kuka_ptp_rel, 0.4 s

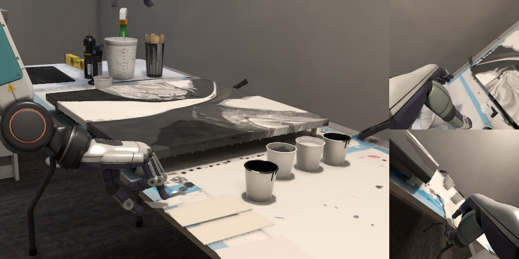R joints 20 90 -92 66 91 45 17, 290 -753 12, 39 -25 -89, 88 -18 44, 15, tips 15 24 122, 15 71 123, 6 37 87, -9 32 78, -18 32 70. L joints 81 9 -66 90 40 -98 66, 591 -71 277, 0 0 -100, -100 0 0, 93, tips 15 10 122, 21 -103 119, 4 -105 123, -13 -106 119, -28 -102 98. Torso joints 378. Camera -36 -1363 349, 53 79 -30, 84 -54 4

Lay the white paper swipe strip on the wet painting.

R: PTP_REL {A1 -4.67, A2 -8.46, A3 -1.74, A4 -8.96, A5 9.40, A6 19.46, A7 -5.60}
R: GRIP(14.7)
L: PTP_REL {A1 0.04, A2 -0.16, A3 0.01, A4 -0.40, A5 0.01, A6 0.23, A7 -0.26}
